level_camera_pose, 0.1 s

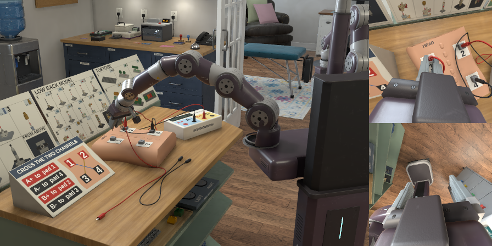R 613 546 1826, 0 100 0, 97 0 24, 94. L -299 651 1729, -40 81 43, 74 1 67, 12. Base. Camera 1600, 0 35 94, 100 0 0
R653637707500600500597500524094 L425663682460581543574501567012 B500500500

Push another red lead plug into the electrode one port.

L425666682460581543574501567000
